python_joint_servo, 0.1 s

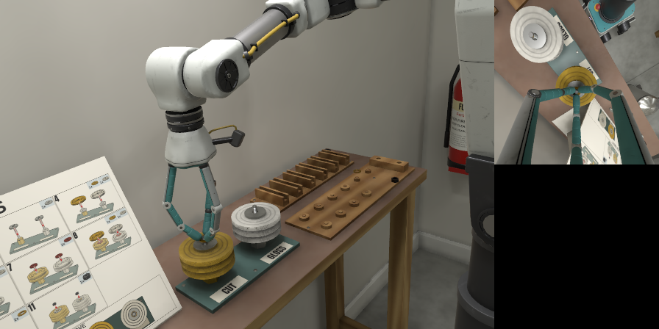R joints 88 -5 -105 97 85 -75 -17, 424 223 103, 0 1 -100, -50 87 0, 8, tips 0 -10 199, 9 5 199, -9 5 199. Torso joints 479. Base. Camera -159 565 515, 72 -57 -39, -65 -75 -10
arm.servo_j([1.528, -0.093, -1.831, 1.685, 1.490, -1.318, -0.297])
arm.gripper.move(0.008)
arm.move_thumb(0.000, -0.010, 0.199)
arm.move_index(0.009, 0.005, 0.199)
arm.move_middle(-0.009, 0.005, 0.199)
torso.move(0.479)
base.move(0.000, 0.000, 0.000)

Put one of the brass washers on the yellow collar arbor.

arm.servo_j([1.540, -0.088, -1.824, 1.698, 1.497, -1.330, -0.283])
arm.gripper.move(0.022)
arm.move_thumb(0.000, -0.017, 0.199)
arm.move_index(0.015, 0.009, 0.199)
arm.move_middle(-0.015, 0.009, 0.199)
